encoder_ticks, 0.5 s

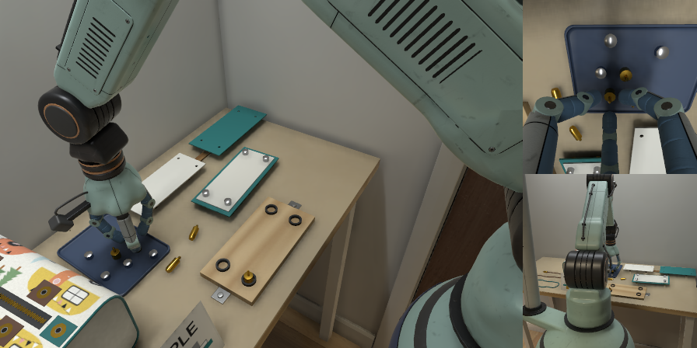R joints -22 39 95 -4 40 44, 477 199 42, -1 0 -100, 94 -34 -1, 24, tips 0 -20 147, 17 10 147, -17 10 147. Torso joints 279. Base. Camera 12 346 540, 54 -54 -65, -72 -69 -3
1801,2491,3127,2001,2503,2553,24,0,-20,147,17,10,147,-17,10,147,279,0,0,2048

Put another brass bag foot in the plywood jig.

1802,2513,3126,1999,2481,2554,17,0,-15,147,12,7,147,-12,8,147,279,0,0,2048
